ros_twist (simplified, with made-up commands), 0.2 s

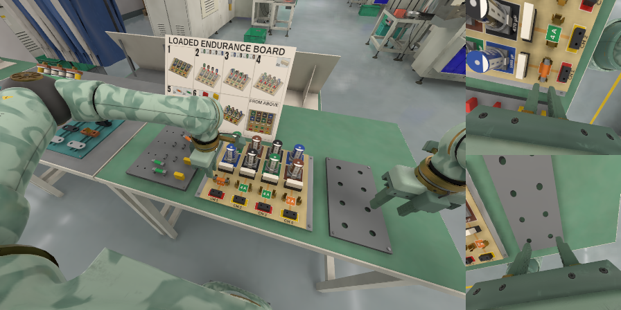R 418 -285 103, 0 0 -100, 0 -100 0, 49. L 416 175 62, 1 0 -100, -100 0 -1, 18. Base. Head 17 50. Camera 146 22 495, 62 19 -76, 29 -96 0

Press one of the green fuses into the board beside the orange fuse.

right_twist: {linear: {x: 0.000, y: 0.000, z: 0.000}, angular: {x: 0.00, y: 0.00, z: 0.00}}
right_gripper: {position: 0.049}
left_twist: {linear: {x: -0.031, y: 0.231, z: 0.022}, angular: {x: -0.01, y: 0.02, z: 0.00}}
left_gripper: {position: 0.018}
cmd_vel: {linear: {x: 0.000, y: 0.000}, angular: {z: 0.00}}
head: {pan: 0.00, tilt: 0.00}
